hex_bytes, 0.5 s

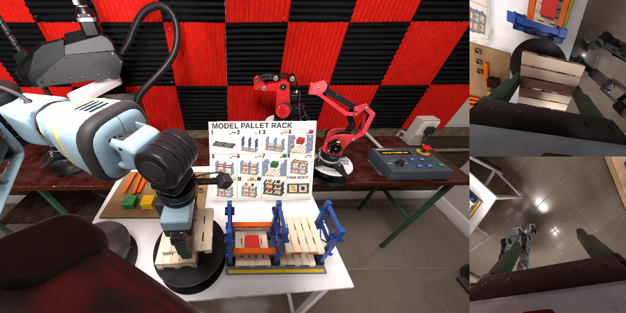R 471 287 -60, 0 100 -1, 89 -1 -45, 110. L -100 391 215, 0 100 0, 5 0 -100, 99. Base. Head 27 40. Camera 598, 0 64 77, 100 0 0

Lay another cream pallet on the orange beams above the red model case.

800800800800800800000C53B9F75E7FD80483D2FD800800800800800
